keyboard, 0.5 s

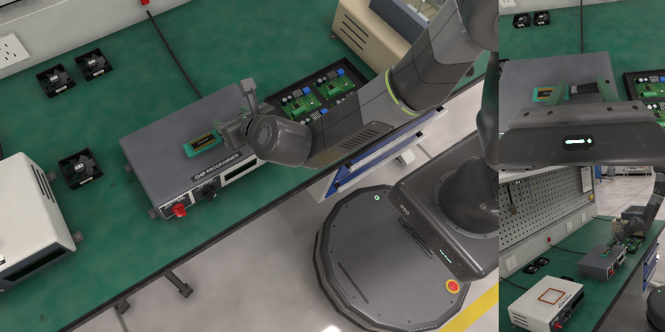R -36 663 456, -41 64 65, 85 0 53, 60. Camera 1586, 0 89 45, 100 -1 0

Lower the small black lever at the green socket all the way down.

> a6 r36 s12 z40
